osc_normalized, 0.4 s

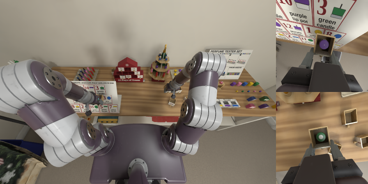R 457 -269 120, 26 0 -96, 1 -100 0, 52. L 307 289 192, 25 0 -97, 0 -100 0, 52. Base. Head 0 57. Camera 12 -2 792, 54 0 -84, 0 -100 0

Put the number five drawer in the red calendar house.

[0.056, 0.162, 0.002, 0.000, 0.002, -0.014, 0.11, -0.001, 0.004, -0.001, 0.000, 0.000, 0.000, 0.12, 0.000, 0.000, 0.000, 0.000, 0.000]
